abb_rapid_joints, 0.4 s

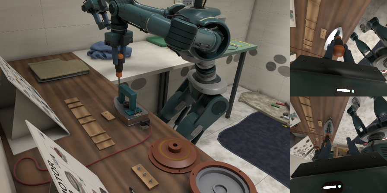R joints 101 13 -72 61 -57 102 95, 475 9 316, -33 44 -83, -60 -78 -17, 50. L joints 112 49 -95 108 -74 96 5, 425 203 218, 1 0 -100, -81 -59 -1, 28. Torso joints 353. Base. Camera 494 1134 558, -17 -86 -48, -98 17 4
T_ROB_R: MoveAbsJ [100.9,13.0,-72.1,60.9,-56.8,102.3,95.0], vmax, fine, tool0;
T_ROB_R: g_MoveTo 50.0;
T_ROB_L: MoveAbsJ [111.5,48.7,-95.1,107.7,-73.6,96.2,5.3], vmax, fine, tool0;
T_ROB_L: g_MoveTo 28.4;
Set_torso [353.3];
Set_base [0.0,0.0,0.0];

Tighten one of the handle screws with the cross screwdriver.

T_ROB_R: MoveAbsJ [101.0,12.9,-72.1,60.6,-56.7,102.5,94.9], vmax, fine, tool0;
T_ROB_L: MoveAbsJ [108.5,49.3,-91.6,107.9,-74.6,97.8,-42.7], vmax, fine, tool0;
T_ROB_L: g_MoveTo 8.0;
Set_torso [352.3];
Set_base [-0.1,0.2,0.0];
